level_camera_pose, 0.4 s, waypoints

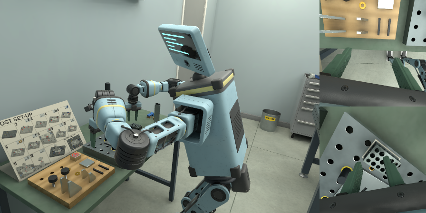R -148 638 1414, 0 100 -1, 93 0 37, 41. L -227 511 877, -11 99 8, 63 0 78, 80. Base. Camera 719, 2 35 94, 100 -6 0
R463659604500600499593500537041 L443628469489599508563500578080 B500500500

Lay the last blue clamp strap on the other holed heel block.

R474663638500600500600500501041
